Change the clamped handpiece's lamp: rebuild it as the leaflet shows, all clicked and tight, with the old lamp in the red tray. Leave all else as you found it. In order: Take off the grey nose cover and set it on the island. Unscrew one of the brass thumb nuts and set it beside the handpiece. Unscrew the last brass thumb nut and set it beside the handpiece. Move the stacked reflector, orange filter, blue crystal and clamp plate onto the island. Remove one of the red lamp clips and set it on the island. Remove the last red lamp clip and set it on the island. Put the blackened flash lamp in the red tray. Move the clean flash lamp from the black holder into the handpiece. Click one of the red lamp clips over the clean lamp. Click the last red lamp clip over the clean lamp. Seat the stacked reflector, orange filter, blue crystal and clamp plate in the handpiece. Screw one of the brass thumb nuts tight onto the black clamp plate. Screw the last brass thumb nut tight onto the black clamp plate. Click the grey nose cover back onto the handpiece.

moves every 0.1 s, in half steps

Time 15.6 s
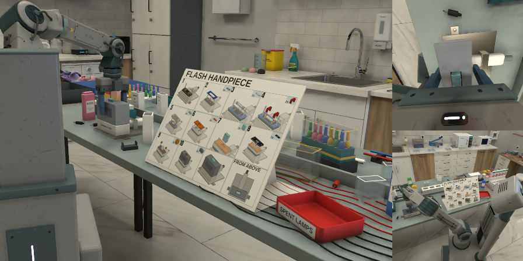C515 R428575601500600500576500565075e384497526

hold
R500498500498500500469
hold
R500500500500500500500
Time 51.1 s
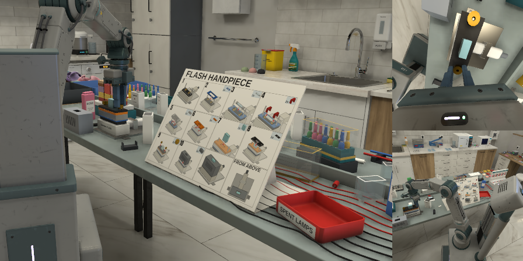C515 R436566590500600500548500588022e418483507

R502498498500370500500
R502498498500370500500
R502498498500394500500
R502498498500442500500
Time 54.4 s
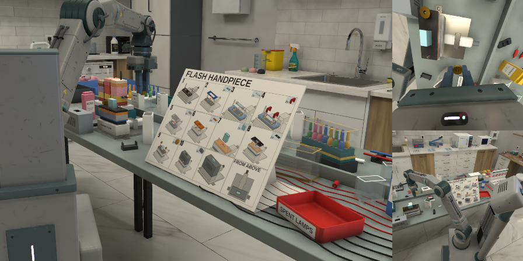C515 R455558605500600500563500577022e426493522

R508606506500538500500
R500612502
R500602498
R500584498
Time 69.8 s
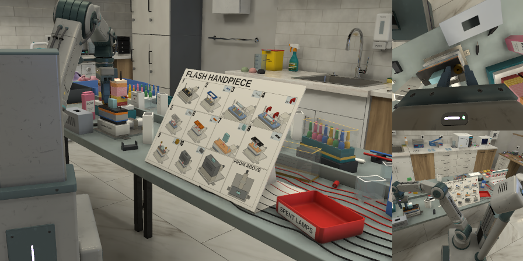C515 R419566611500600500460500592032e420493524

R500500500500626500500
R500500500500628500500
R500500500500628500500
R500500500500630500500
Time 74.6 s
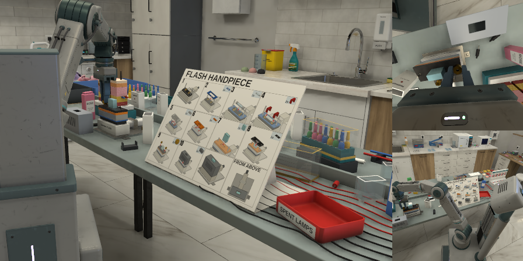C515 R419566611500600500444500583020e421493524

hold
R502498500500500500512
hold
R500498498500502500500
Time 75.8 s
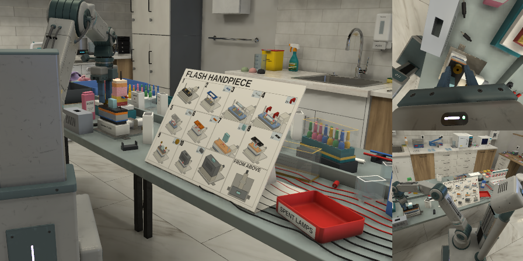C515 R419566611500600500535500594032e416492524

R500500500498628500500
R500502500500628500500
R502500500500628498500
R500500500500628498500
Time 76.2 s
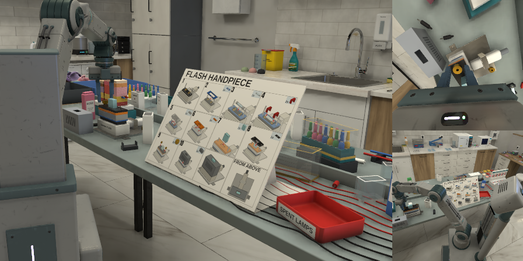C515 R419566611500600500595500531032e411492524

R500500500500630500500
R500500498500630500500
R500500500500628500500
R500500502498628500500
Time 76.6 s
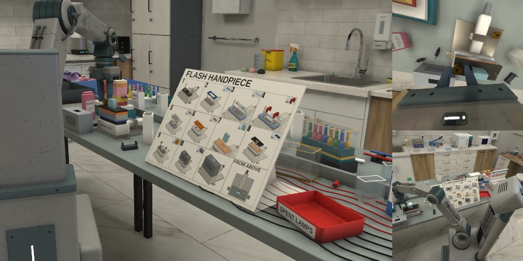C515 R419566611500600500577500436032e406493525

R500500500498628500500
R500500500500630500500
R500500498500630498500
R500500500500628498500
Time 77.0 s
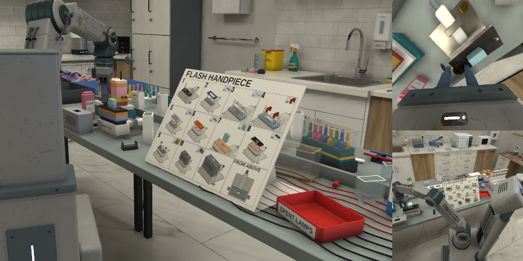C515 R419566611500600500498500400032e401493525

R500500500498628500500
R500500500500628500500
R500500500500630500500
R498500500500626498480
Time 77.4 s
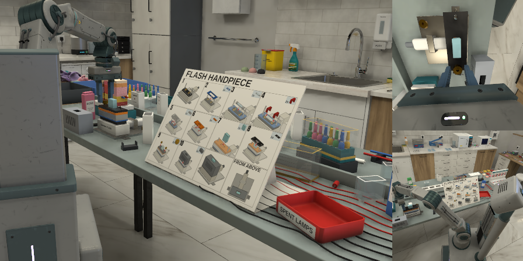C515 R419566611500600500428500431032e396495526

R500500500500588500500
R500500500500540500500
hold
R500500500500498500500
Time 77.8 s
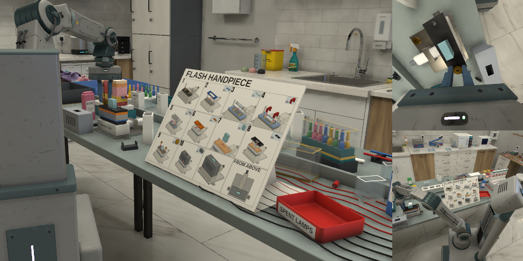C515 R419566611500600500407500465020e394495527

R500500500500460500500
R500500500500410500500
R500500500500380500500
R500500500500372500500
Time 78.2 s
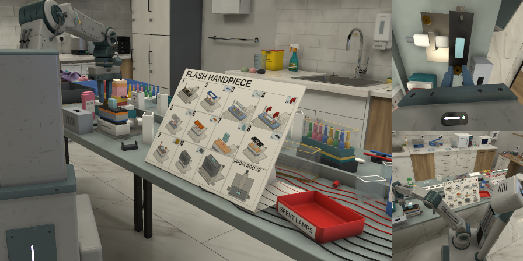C515 R419566611500600500444500417020e397495526

R500500500500372502500
R500500500500370502500
R500500500500370502500
R500500500500370502500
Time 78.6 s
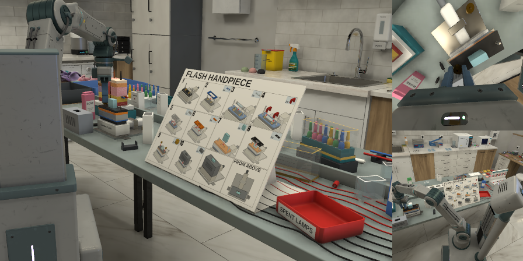C515 R419566611500600500520500402020e402493526

R500500500500372502500
R500500500502372500500
R500500500502372500500
R500500500500370502500
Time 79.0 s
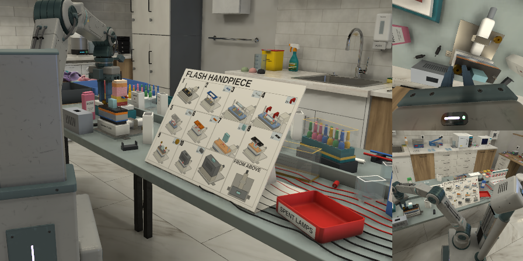C515 R419566611500600500593500464020e407493525

R502498500500370502500
R502498500500372502500
R502498500502372500500
R502498500500372500500
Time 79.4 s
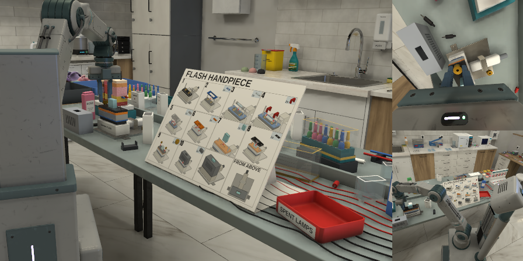C515 R419566611500600500586500551020e411493524

R502498500500370502500
R502498500500370502500
R502498500500372502500
R502498500500372500500
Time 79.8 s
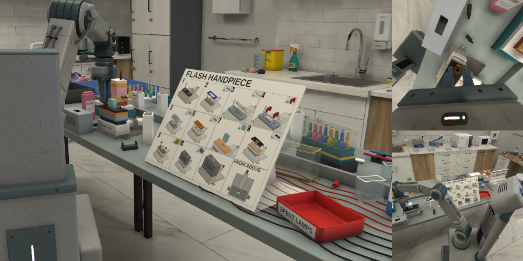C515 R418566611500600500525500597020e416493524

R502498500502372500500
R502498500500374502500e532502497
R502498500500410500500
hold
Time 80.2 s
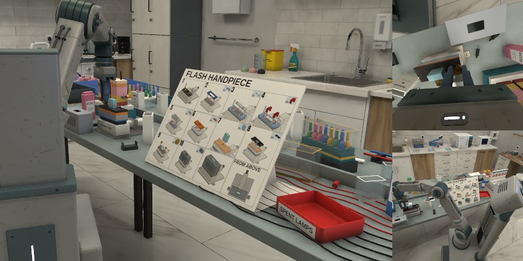C515 R418566611500600500447500585020e421493524

R502498500502492500500
hold
hold
R500500500500500500500
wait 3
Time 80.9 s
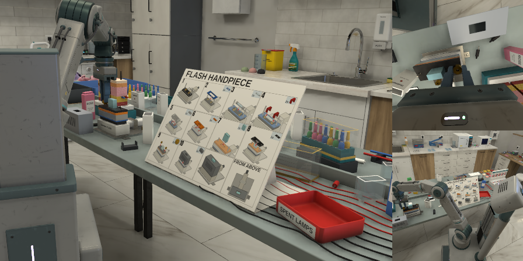C515 R418566611500600500444500583020e421493524

R502500500500502500512
hold
R502500500500500500500
hold
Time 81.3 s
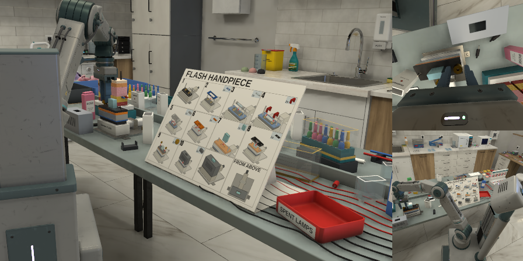C515 R419566611500600500444500583032e421493524

R498500500500512500500
R500500500500556500500
R500498500500600500500
R500498500500624498500
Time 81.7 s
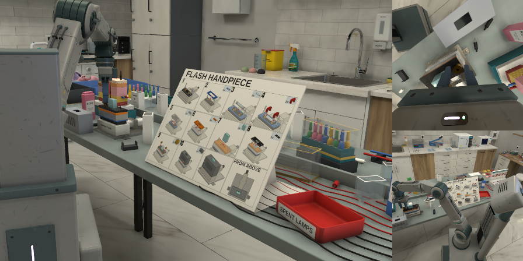C515 R419566611500600500487500599032e419493524

R500498500500628498500
R500500500500628500500
R500500500500628500500
R500500500498630500500
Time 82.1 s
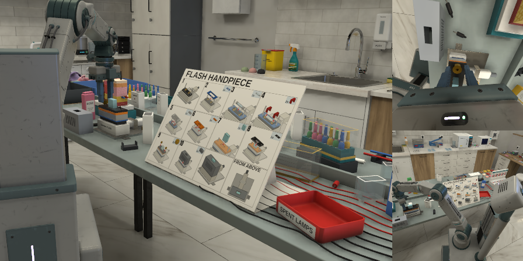C515 R419566611500600500569500573032e414492524

R498500500498630500500
R500502500500628500500
R500500498500628498500
R500500500498628498500
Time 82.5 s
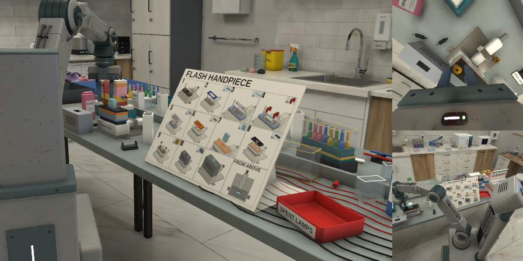C515 R419566611500600500600500503032e410492524

R500500500498630500500
R500502500500630500500
R500500498500628500500
R498500500500628498500
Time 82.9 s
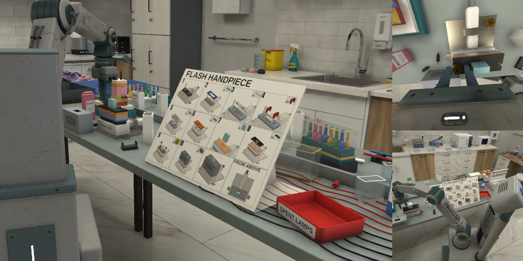C515 R419566611500600500564500423032e405493525

R500500502498628500500
R500500500500630500500
R502500500500630500500
R500500498500628498500
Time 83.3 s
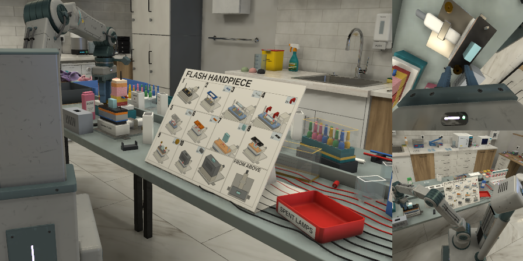C515 R419566611500600500469500405032e400493526

R500500500498628498500
R500500500498628500500
R500500502500618500480
R500500500500574500500
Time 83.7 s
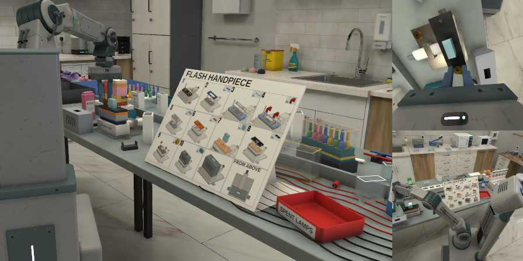C515 R419566611500600500409500459021e395495527

R502500500500530498500
hold
R500500500500488500500
R500500500500444500500
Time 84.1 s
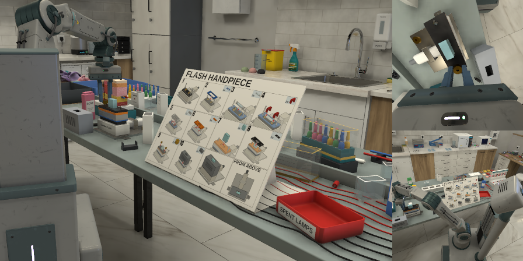C515 R419566611500600500409500459020e394495527

R500500500500400500500
R500500500500376502500
R502500500502372502500
R502500500502370502500
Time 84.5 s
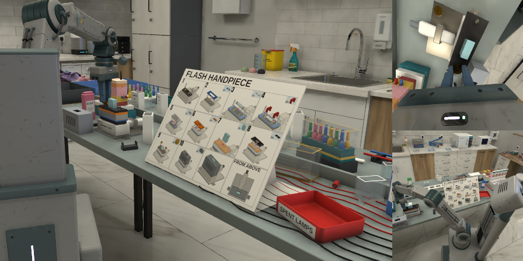C515 R419566611500600500470500404020e399494526

R502500500500372500500
R502498500500372500500
R502498500500372500500
R502498500500370502500
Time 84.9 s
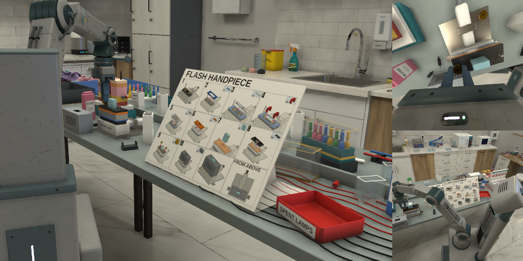C515 R419566611500600500546500411020e404493525

R502498500500370502500
R502498500502370502500
R502498500502372500500
R502498500502372500500
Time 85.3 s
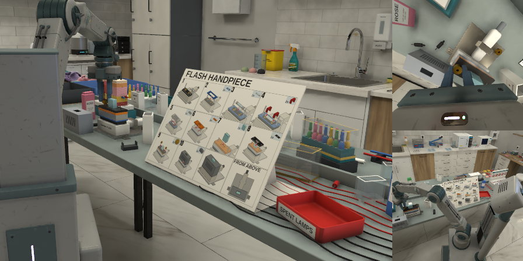C515 R419566611500600500598500482020e408492525

R502498500500372500500
R502498500500370500500
R502498500500370502500
R502498500500372502500
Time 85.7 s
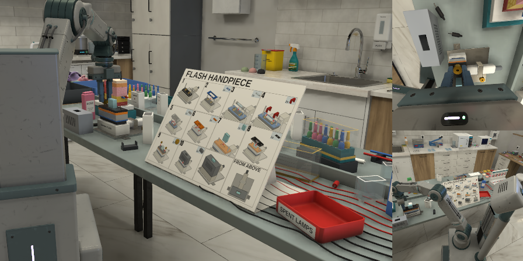C515 R419566611500600500568500573020e413492524

R502498500500372502500
R502498500502372500500
R502498500500370500500
R502498500500370502500
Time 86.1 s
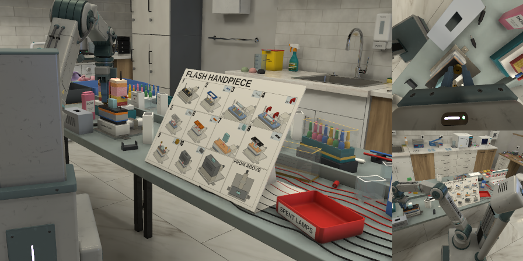C515 R419566611500600500485500599020e418493524

R502498500500382502500
R502498500500426500500
hold
R502498500500496500500
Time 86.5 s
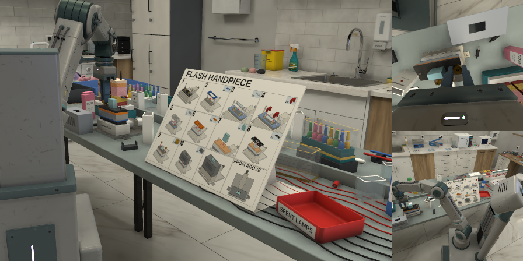C515 R419566611500600500444500583020e421493524

hold
hold
R502498500502474500500
R502498500502430500500
R502498500500396500500
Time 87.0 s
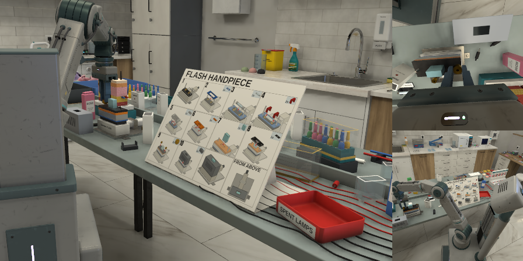C515 R419566611500600500434500575020e422493524

R502498500500386500500
R502494500500412500500
R502490500500456500500
R502488500
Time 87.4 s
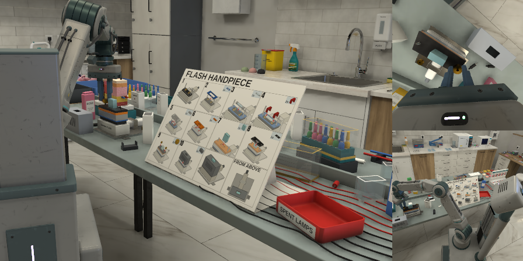C515 R419565611500600500401500517020e425494524

R500488498500500500500
R500488498
hold
hold
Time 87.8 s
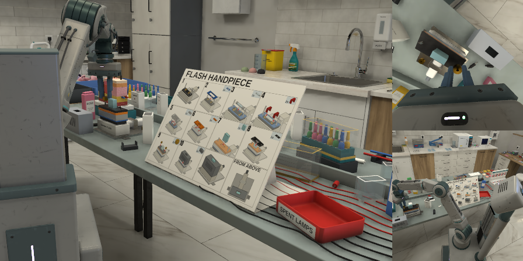C515 R419563611500600500401500517020e425494523

hold
R500484502500534500500
R502468502500568500500
R506454506500598500500
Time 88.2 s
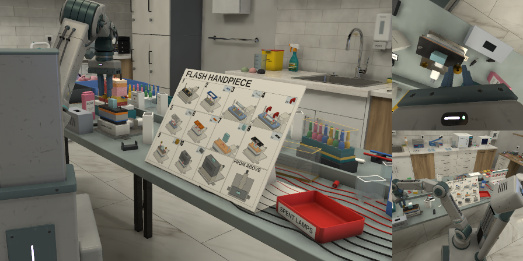C515 R419560611500600500408500538020e423493523

R512452512500610500500
R527458525500618500500
R539468537500620498500
R549484547498620500500
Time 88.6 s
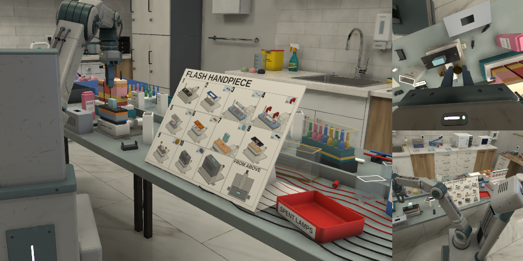C515 R424551615500600500463500593020e421496527

R552496550498620500500
R553514548500620500500
R547530543500618498500
R535554531500606498500
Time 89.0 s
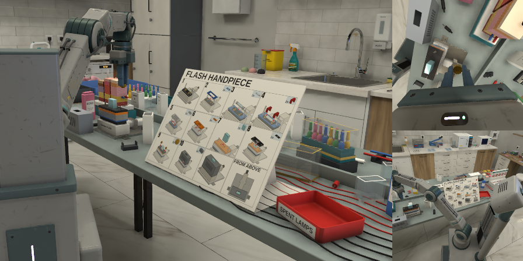C515 R434553625500600500544500590020e421506539

R521580519500584500500
R508604508500550500500
R502616502
R500610500
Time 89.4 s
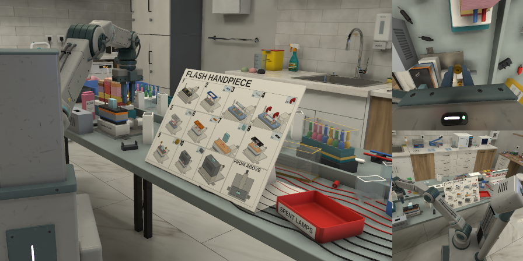C515 R437573628500600500575500566020e422509541

R500592500e510510506
R500568498
R500550500
R498526500
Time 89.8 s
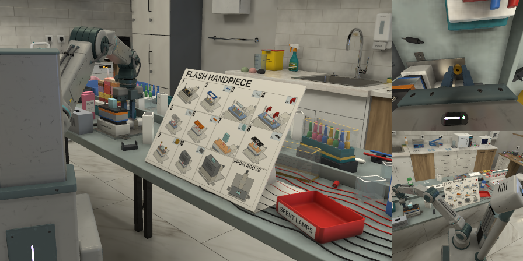C515 R437588627500600500575500566020e423511542

hold
hold
R500500500500500500514
hold
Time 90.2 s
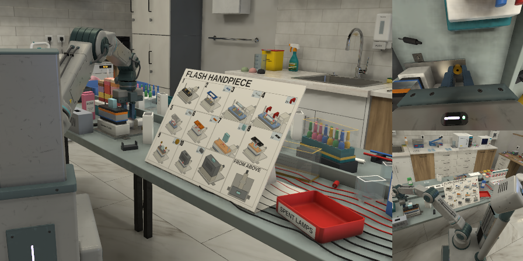C515 R437589628500600500575500566020e423511543

hold
hold
R500496500
R500476500
R500450500
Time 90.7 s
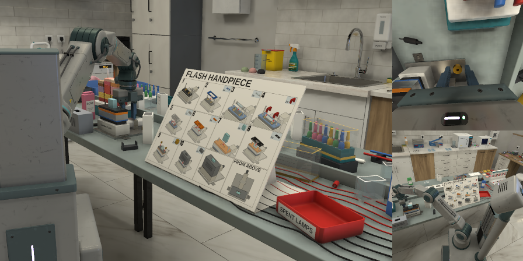C515 R437589628500600500575500566034e423511542

R500418500
R500396498
R500382498
R498380492
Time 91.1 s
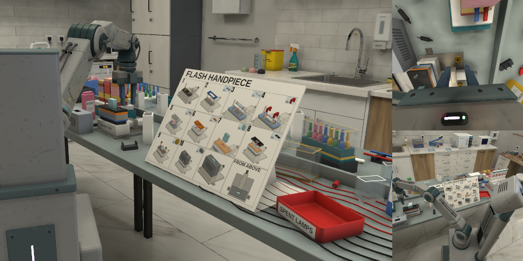C515 R437568627500600500575500566034e422508540

R487398464
R476422433500500500528
R469456407
R467486403
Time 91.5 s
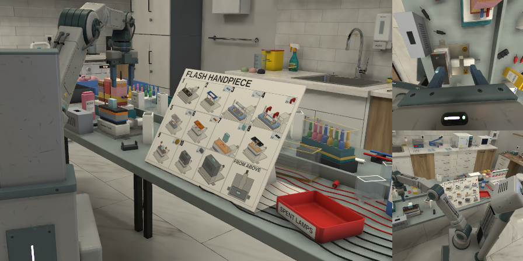C515 R433552616500600501575499566062e419496529

R471510413
R476518431
R485528456
R491530478
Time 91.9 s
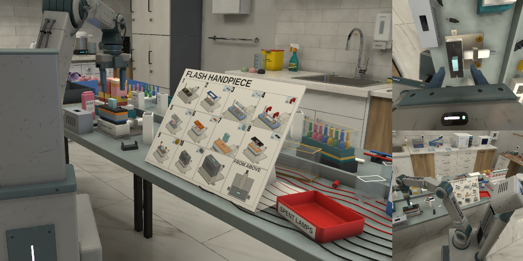C515 R428554602500600501575499566062e416487514

R498522492
hold
hold
hold
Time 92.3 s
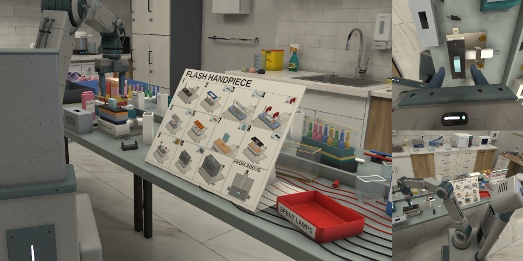C515 R428558601500600500575500566062e416486514

hold
R498528500
R498556500
R498574500498502500500
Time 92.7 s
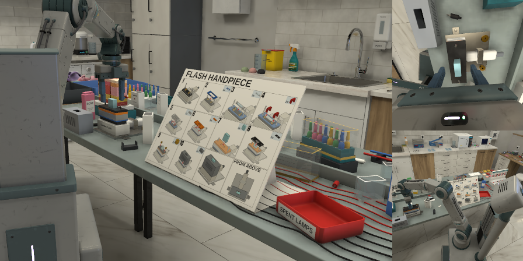C515 R427565601500600500575500566062e416487515

R500568502
R500558500
R500544500
R500524500
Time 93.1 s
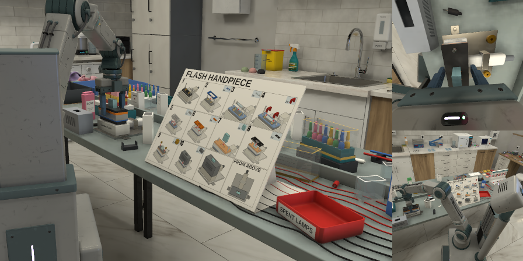C515 R427576601500600499576500565062e417489518

hold
hold
R500498500500500500474
hold
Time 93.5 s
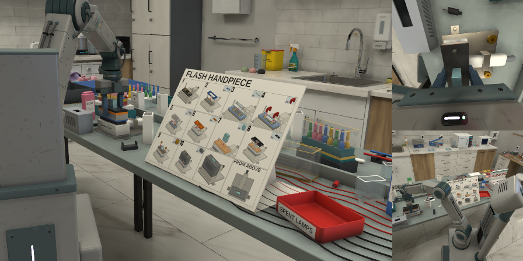C515 R427577601500600499576500565048e417489518

hold
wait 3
R500474500
R500446500
R500412498
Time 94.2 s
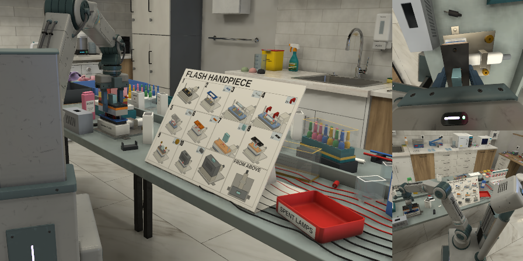C515 R427572601500600499576500565048e416488517

R502392492
R503398462
R504418426
R503454394
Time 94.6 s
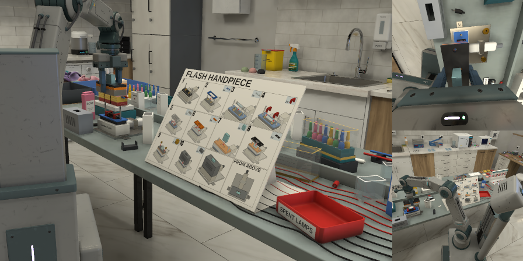C515 R428552591500600500576500565048e415483507

R504484380
R506518382
R505544396
R502580434
